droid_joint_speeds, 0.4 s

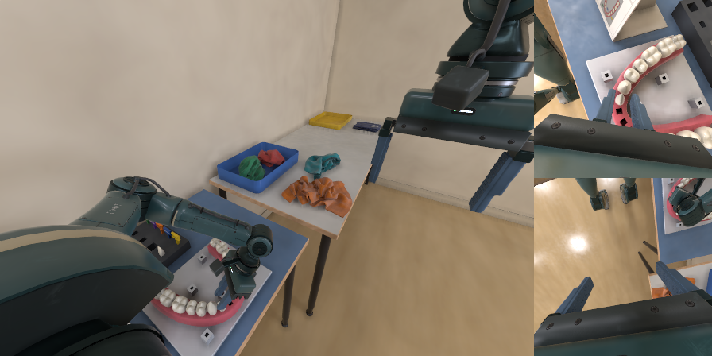R joints 125 11 -94 80 -56 98 -109, 417 6 493, 0 0 -100, 0 100 0, 110. L joints 63 59 -97 113 80 -99 27, 260 314 98, -48 29 -83, 53 85 0, 27. Torso joints 435. Base. Camera 103 52 646, 70 49 -52, 58 -82 0

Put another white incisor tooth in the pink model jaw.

[0.00, 0.00, 0.00, 0.00, 0.00, 0.00, 0.00, 0.00, 0.08, 0.48, 0.02, 0.29, -0.28, 0.11, -0.61, 0.75, 0.000, 0.000, 0.000, 0.000]
